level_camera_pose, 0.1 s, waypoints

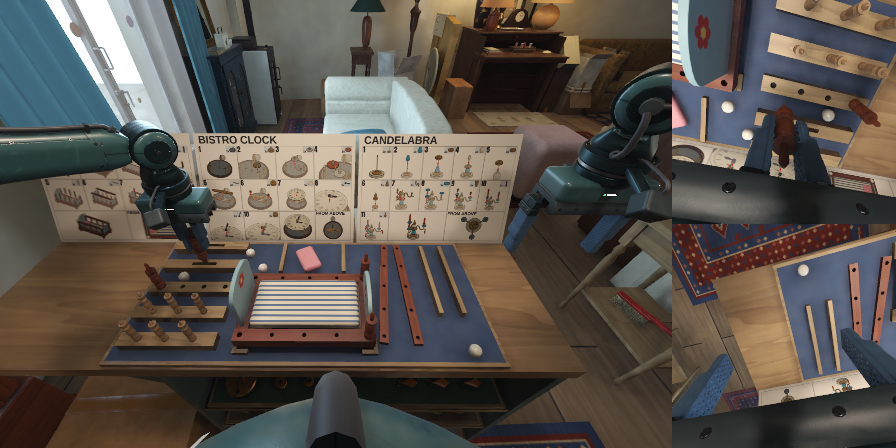R 331 292 288, 1 100 0, -100 1 2, 110. L -280 383 377, 0 100 0, -100 0 0, 19. Base. Head 0 41. Camera 557, 0 66 75, 100 0 0
R583573322501600500400501502110 L430596344500600500400500500019 B500500500 E500500

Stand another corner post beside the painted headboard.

L442588344500600500400500501000 B499500500 E499499
